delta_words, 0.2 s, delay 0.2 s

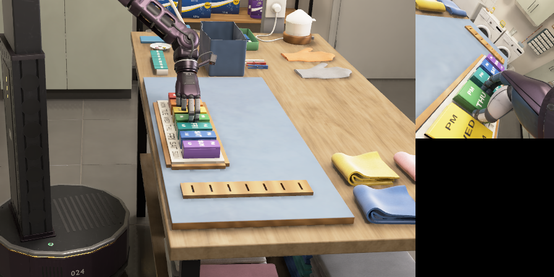R -5 703 1715, 0 100 0, 14 0 -99, 40, tips 12 12 105, 20 65 105, 5 64 105, -9 36 47, -18 35 43. Base. Camera 773, 2 41 91, 100 -5 0

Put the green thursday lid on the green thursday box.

R up 13 near 1 tipaway 0 open 3t500499500i500501500m500504500r500500500l500500500 B500500500
